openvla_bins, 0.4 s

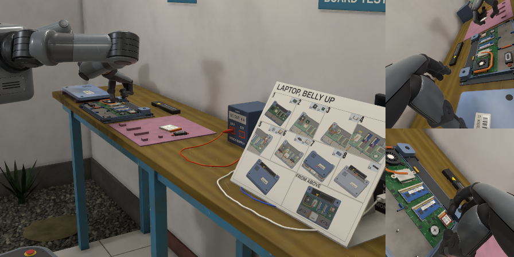R -282 -109 1929, 4 95 32, 64 -27 72, 14, tips 17 25 108, 26 67 109, 6 44 75, -13 40 66. L -467 -260 2255, 24 96 16, -87 14 48, 96, tips 17 13 122, 29 -106 123, 6 -107 125, -18 -107 121. Base. Camera 490, 0 -96 -27

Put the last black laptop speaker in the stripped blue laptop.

179 143 77 124 83 118 37 128 128 128 128 128 128 128 128 128 128 128 128 128 128 128 128 128 128 255 128 128 128 128 128 128 128 128 128 128 128 128 128 128 128
